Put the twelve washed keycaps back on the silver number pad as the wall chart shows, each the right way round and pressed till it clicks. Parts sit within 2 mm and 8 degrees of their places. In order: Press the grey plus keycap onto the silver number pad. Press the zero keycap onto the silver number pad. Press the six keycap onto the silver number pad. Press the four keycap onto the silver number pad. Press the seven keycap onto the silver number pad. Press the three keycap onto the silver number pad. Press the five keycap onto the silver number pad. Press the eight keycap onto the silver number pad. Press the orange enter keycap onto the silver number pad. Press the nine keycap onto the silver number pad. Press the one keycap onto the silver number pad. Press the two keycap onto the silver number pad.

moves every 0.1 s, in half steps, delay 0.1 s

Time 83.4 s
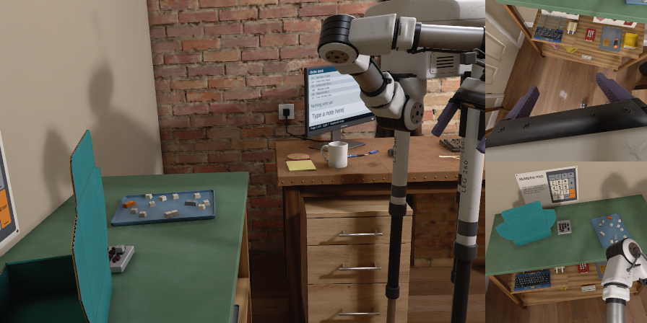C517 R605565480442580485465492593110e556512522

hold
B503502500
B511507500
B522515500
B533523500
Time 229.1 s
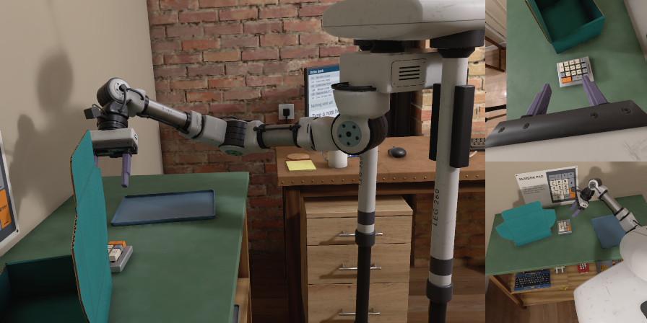C517 R423583498499579438400500503060e494577573

hold
hold
hold
hold
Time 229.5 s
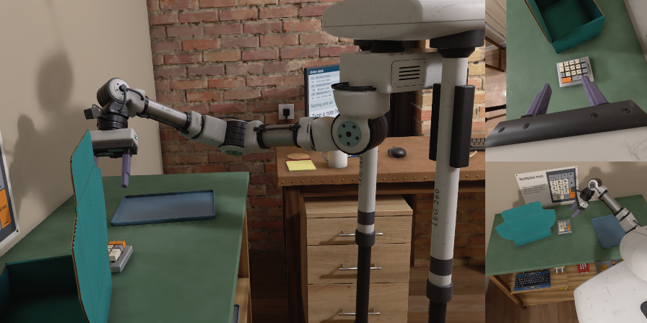C517 R423583498499579439400500503060e494577573

hold
hold
hold
hold
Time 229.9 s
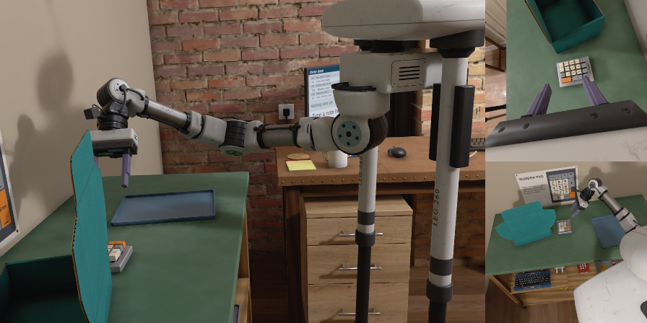C517 R423583498499579439400500503060e494577573

done
